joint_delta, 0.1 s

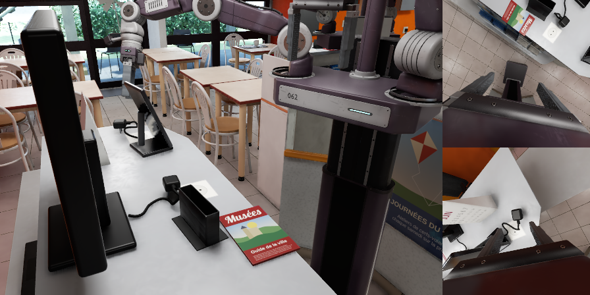R joints 55 63 41 24 76 -22, 446 -565 123, 34 21 -92, -57 -73 -37, 67. L joints -25 5 95 0 80 25, 340 53 301, 0 0 -100, 0 -100 0, 110. Torso joints 924. Camera 1001 427 434, -64 -64 -42, -71 71 -1

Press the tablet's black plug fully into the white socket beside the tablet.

R506554469537460509500 L501500501500500499500
